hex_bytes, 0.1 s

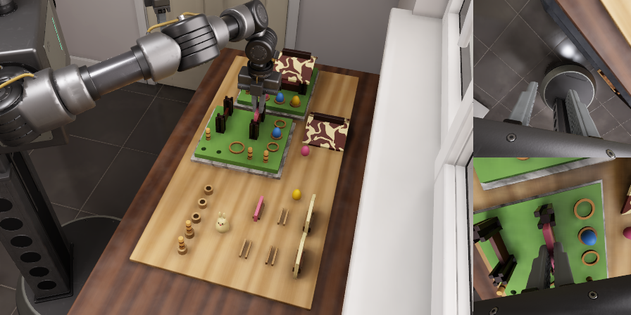R 64 888 1035, 0 100 0, 96 0 -27, 7. L -229 796 1318, 0 100 0, 29 0 -96, 40. Camera 1006, 0 73 69, 100 0 0

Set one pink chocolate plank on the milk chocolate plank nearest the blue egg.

8007F585D800800800F5B800800800800800800A2E
